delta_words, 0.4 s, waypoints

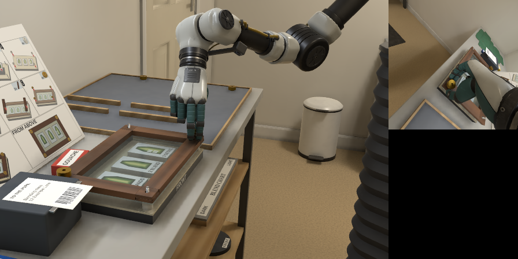R 15 367 965, -1 100 1, -7 1 -100, 31, tips 15 24 124, 23 70 125, 7 70 125, -10 41 65, -21 39 59. Base. Camera 434, 1 35 94, 100 -3 0

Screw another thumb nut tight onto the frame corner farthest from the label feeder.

R up 1 near 1 tipnear 1 ccw 31 tipright 1 open 1t499499500m500500500r500499501l500499501 B500500500
